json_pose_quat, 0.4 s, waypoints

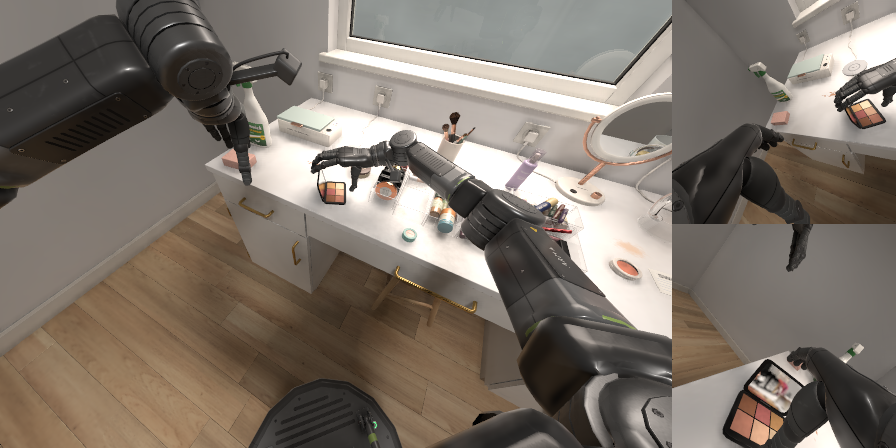R 680 -199 62, 22 44 -87, 28 83 49, 96, tips 15 -21 118, 21 114 119, 4 116 120, -13 116 116, -28 113 96. L 557 18 250, 0 0 -100, -100 0 0, 96, tips 15 12 123, 21 -106 124, 4 -106 125, -13 -107 122, -28 -104 102. Camera 158 -26 506, 60 -22 -76, -29 -96 5
{"right": {"position": [0.680, -0.199, 0.062], "rotation": [0.073, 0.165, 0.953, 0.245], "gripper": 0.096, "thumb": [0.015, -0.021, 0.118], "index": [0.021, 0.114, 0.119], "middle": [0.004, 0.116, 0.120], "ring": [-0.013, 0.116, 0.116], "little": [-0.028, 0.113, 0.096]}, "left": {"position": [0.557, 0.018, 0.250], "rotation": [0.000, 0.708, -0.707, -0.001], "gripper": 0.096, "thumb": [0.015, 0.012, 0.123], "index": [0.021, -0.106, 0.124], "middle": [0.004, -0.106, 0.125], "ring": [-0.013, -0.107, 0.122], "little": [-0.028, -0.104, 0.102]}}

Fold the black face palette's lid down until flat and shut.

{"right": {"position": [0.682, -0.193, 0.040], "thumb": [0.015, -0.022, 0.118], "middle": [0.004, 0.116, 0.121], "little": [-0.029, 0.113, 0.096]}, "left": {"position": [0.558, 0.018, 0.250], "rotation": [0.001, 0.708, -0.707, -0.001]}}
